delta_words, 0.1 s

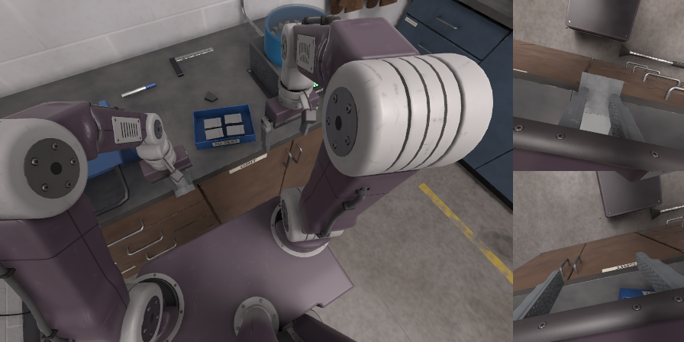R 78 488 357, 0 100 0, -88 0 -48, 110. L -232 611 279, 0 100 1, -88 0 -48, 33. Camera 624, 0 89 47, 100 0 0

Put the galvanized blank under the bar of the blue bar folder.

R right 0 L down 2 near 1 tipnear 1
